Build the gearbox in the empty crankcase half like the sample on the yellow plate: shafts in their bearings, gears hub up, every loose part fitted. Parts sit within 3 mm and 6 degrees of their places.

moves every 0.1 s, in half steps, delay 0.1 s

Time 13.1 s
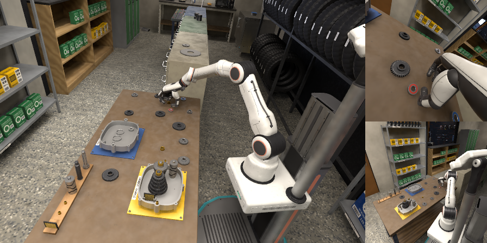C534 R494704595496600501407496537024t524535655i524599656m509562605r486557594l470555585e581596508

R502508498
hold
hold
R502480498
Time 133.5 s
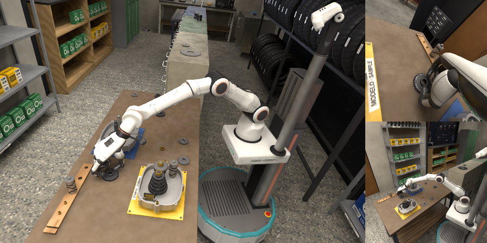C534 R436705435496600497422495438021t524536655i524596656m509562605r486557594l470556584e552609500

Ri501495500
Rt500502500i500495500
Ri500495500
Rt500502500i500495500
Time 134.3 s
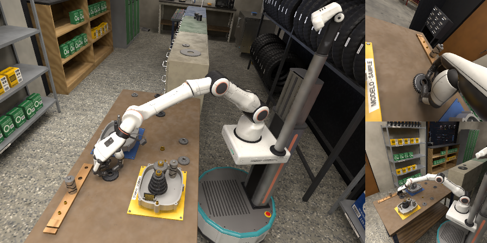C534 R436705435496600497422495438010t524543655i525586657m509562605r486557593l470556584e552609500

Rm500500497r500500497l500500498
Rt501505498i501495498m500500496r500500496l501500497
R502496502t501506498i501494498m500500496r500501496l501500497
Rt501507498m500500496l501501497
Ri501493497m500500497r500501497
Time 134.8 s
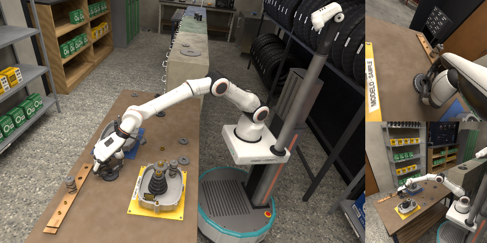C534 R436705435496600497422495438010t524543655i525586657m509562600r486558589l470556580e552609500

Rt500508497m500500497l500501498
hold
Rt501509496i502491496m500500498r500501498l500500498
hold
Rt501511496i502490496m500500498r500501498
hold
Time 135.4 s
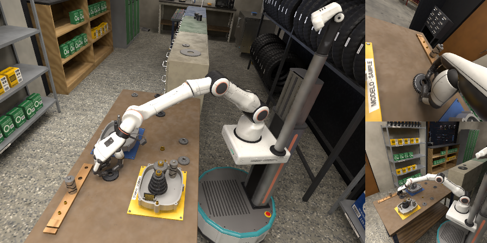C534 R436705435496600497422495438010t524543655i525586657m509562595r486559585l469557577e552609500

Rt501512495i502489495m500501498r500500498l501501499
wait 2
Rt501514495i502488494m500500499r499501498l500500499
hold
Rt501515494i502486493m500500498l500500498
R502498500
R502496500t502516493i503485492m500501498r500501498l501501498
R502490502
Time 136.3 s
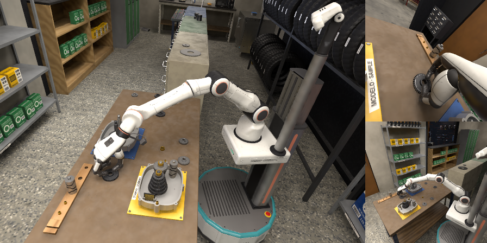C534 R436705434496600497422495438010t524543655i525586657m509563592r485560582l469558574e552609500

R502480504
R500468508t502517492i502484491m500500498r500501499l500500499
R500460510
R500454514
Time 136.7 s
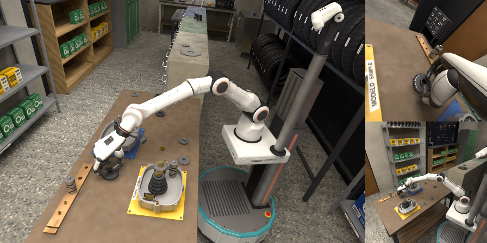C534 R436701435496600497422495438010t524543655i525586657m509564590r486561580l469559573e553607501

R500452520
R500446528
R498442536500498500500
R496438544
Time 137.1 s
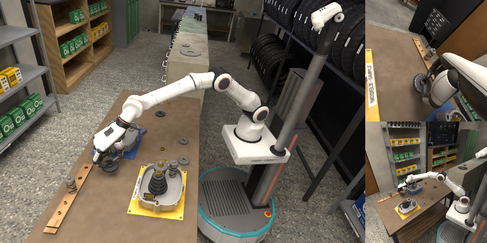C534 R435690440496600497422495438010t524543655i525586657m509564589r486561580l469559572e555603505

R496436550500498498500
R496432558500496498500
R494432568
R492434578500496500500
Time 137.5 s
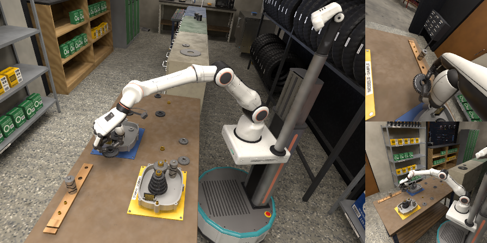C534 R434677451496600497423495436010t524543655i525586657m509564589r486561580l469559572e557598511

R492440582500494500500
R492448588500496498500
R491458596502496498500
R491472598500494498500
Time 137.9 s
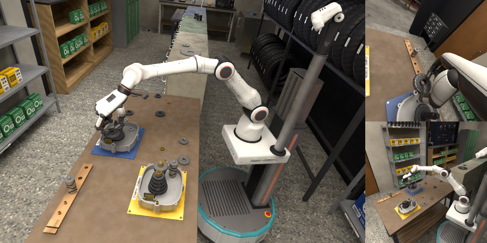C534 R432665469496600497425495434010t524543655i525586657m509564589r486561580l469559572e558595519

R491486600500494498500
R492502588500496498500
R494512570
R498508540500498498500
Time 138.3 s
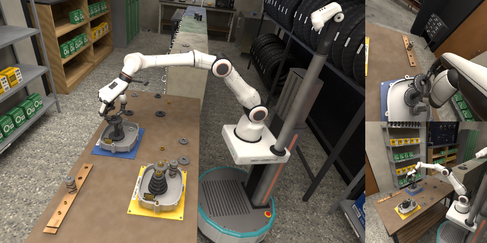C534 R430663489496600496428495431010t524543655i525586657m509564589r486561580l469559572e556596526

R500502514
R502498500502500500500
hold
hold
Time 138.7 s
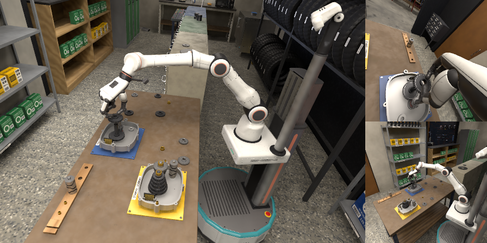C534 R429665493497600497428496430010t524543655i525586657m509564589r486561580l469559572e556597527

R502496500
hold
hold
hold
R502496500
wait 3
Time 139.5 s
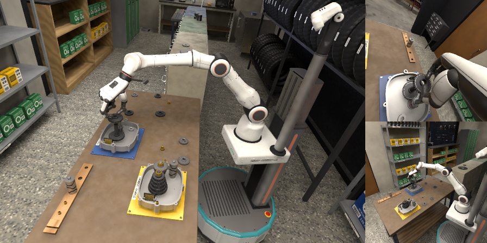C534 R429665492497600497428496430010t524543655i525586657m509564589r486561580l469559572e556597527

R502506500498500496500
R500514502496500494500
R498518502
R500514502
R504518500500500500500
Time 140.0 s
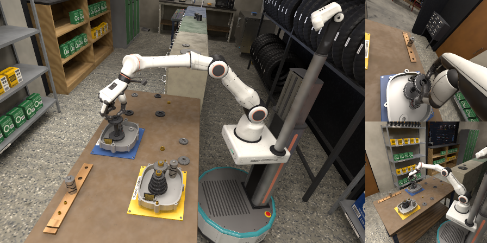C534 R429668492500600495428497430010t524543655i525586657m509564589r486561580l469559572e554599527

R502526502
R502538500
R502546502
R502546500
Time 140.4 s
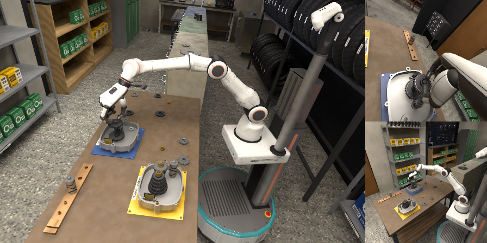C534 R429676492500600496428497430010t524543655i525586657m509564589r486561580l469559572e553600527

R502544500
R502538500
R502532502
R502524502
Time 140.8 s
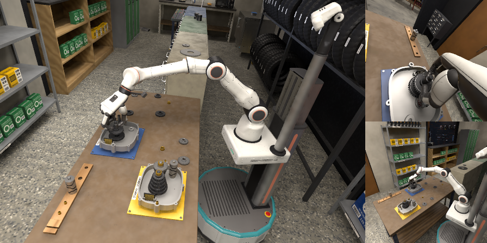C534 R429686492500600496428497430010t524543655i525586657m509564589r486561580l469559572e551602527

R502516500
hold
R502500500
hold
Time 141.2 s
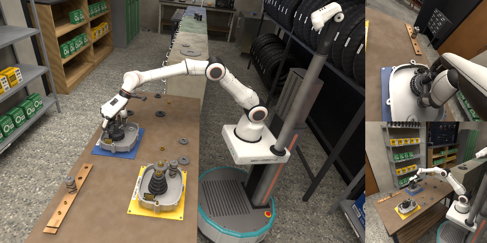C534 R429689492500600495428497430011t524543655i525585657m509564589r486561580l469559572e551602527

hold
Rt501509496i501492496
Rt500499500i500499500
R502498500i500501500
R502496502t500498500i500502500
R502486502t500497500i500503500
R502472502t500497500i499504500
R502458500t499493501i498510500m500499506r500497504l501498504
R502446500t500496500i499508500m500499508r500498504
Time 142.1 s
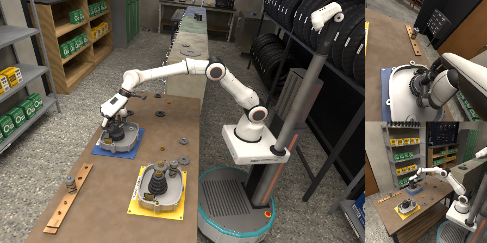C534 R429685492500600496428497430016t524539655i525590657m509564589r486561580l469559573e552601527

R502430502t500498499m500500508r500496506l501497505
R502424508500502500500i500501499m500500508r500498508l501499507
R504436540500510500500m500499507
R506456576500520500500t500501500m500499506r500501505l501500505
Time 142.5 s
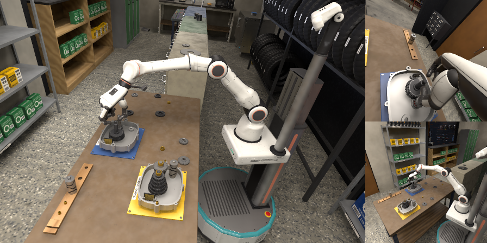C534 R429671494499600495427496432022t524536654i524596657m509563601r486557589l470556581e555598528

R507480600500526500500r500500503
R505496602500528500500l500500502
R505506604502528498500l500500501
R507508604502528500500
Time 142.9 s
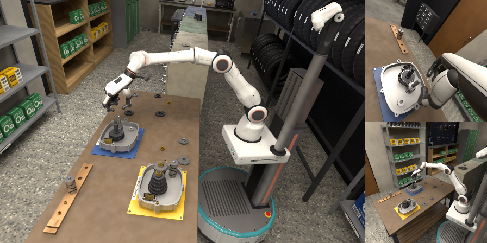C534 R430667515498600495415496448021t524537655i524597656m509562605r486557593l470555584e560592535

R507514606502528500500
R507514606502528500500
R507518606504528500500
R507518604504528502500
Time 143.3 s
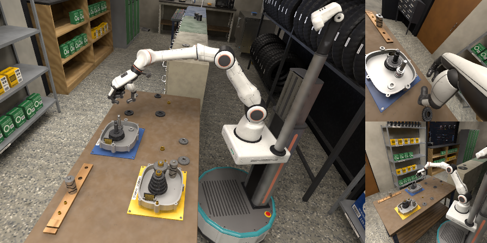C534 R431671539498600496406497467021t524537655i524597656m509562605r486557593l470555584e564590541

R505518602502528500500
R505518602502528500500
R505522604504528500500
R507522602504528502500
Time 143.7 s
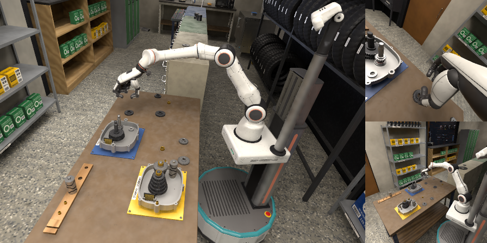C534 R432675562497600497401497488021t524537655i524597656m509562605r486557593l470555584e565590546

R505524604504528502500
R505524604504528500500
R505526602504528500500
R505526600504528502500
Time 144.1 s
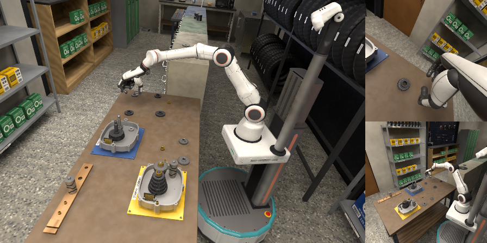C534 R433681585497600499401497510021t524537655i524597656m509562605r486557593l470555584e563593553

R505526600504528502500
R505526600502528500500
R505530600502526500500
R505532600504526502500
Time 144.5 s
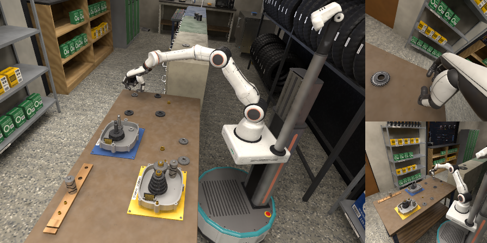C534 R434687608497600499405497531021t524537655i524597656m509562605r486557593l470555584e560599560

R504530586504524502500
R502524570504520500500
R502514540504512500500
hold
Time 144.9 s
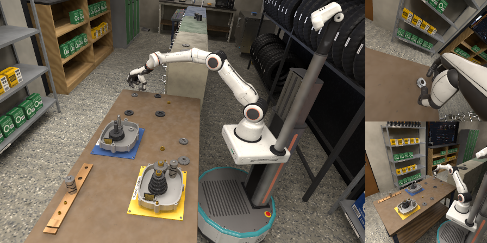C534 R435694626497600501411497546021t524537655i524597656m509562605r486557593l470555584e557606565

R500496496
hold
hold
hold
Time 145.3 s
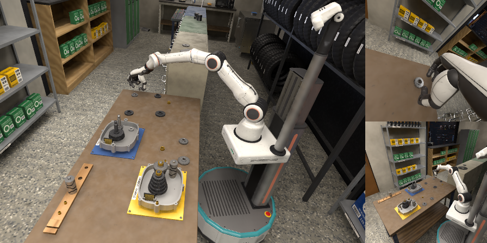C534 R435694626496600502411496546021t524537655i524597656m509562605r486557593l470555584e557605565

hold
hold
hold
R502496496
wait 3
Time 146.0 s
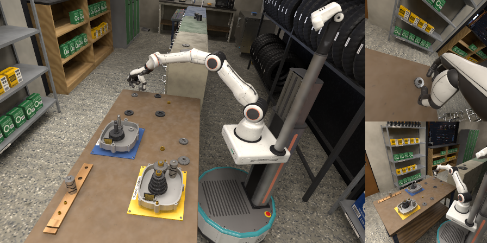C534 R434694626496600502411496546021t524537655i524597656m509562605r486557593l470555584e557605565

R490508504t500501500i500499500
R480520510t500503499i500497499m500500499r500500499l501500499
R482530508t500501500i500499500m499500500r500500501l501500500
R488528504t500503499i500497499m500500499r500500499l500500499
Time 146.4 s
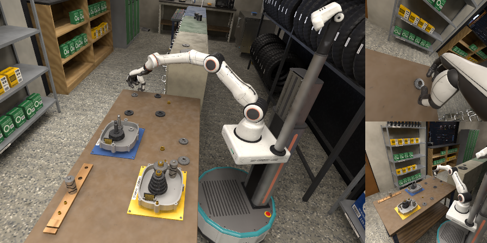C534 R432697627497600502411496546019t524539654i524595656m509562605r486557593l470555584e554611567

R494526502t500500501i500500501m500500501r500500501l500500501
R500524500t500501500i500498500m500500501r500500499l501500500
R502520498t500499501i500500501r500500501l501500501
R502512498
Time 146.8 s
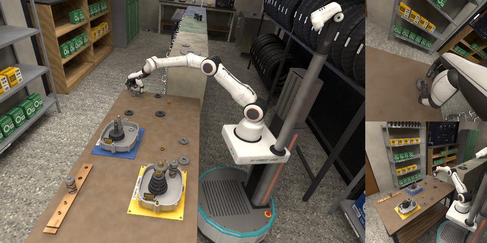C534 R430704628497600502411496546017t524540654i524594656m509562605r486557593l470555584e552614567

R502506498
hold
hold
hold
